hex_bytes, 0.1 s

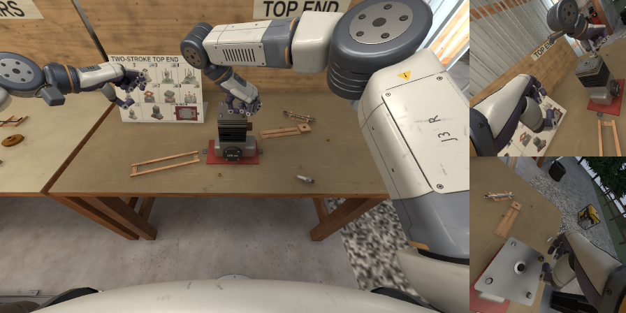R 27 333 447, 0 100 0, 100 0 -6, 11, tips 18 29 107, 18 65 108, 6 44 74, -10 41 66, -21 39 59. L -280 273 454, 36 87 35, -61 50 -61, 20, tips 17 -22 106, 17 -71 108, 6 -43 74, -10 -40 66, -21 -39 59. Base. Head 0 50. Camera 565, 0 77 64, 100 0 0

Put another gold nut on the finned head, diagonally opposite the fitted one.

7E47FE7D77FE7FD6ADE33800800800800800800800800800800800800800800800800800800800800800C9D800800800800800800800800800800800800800800800800800800800800
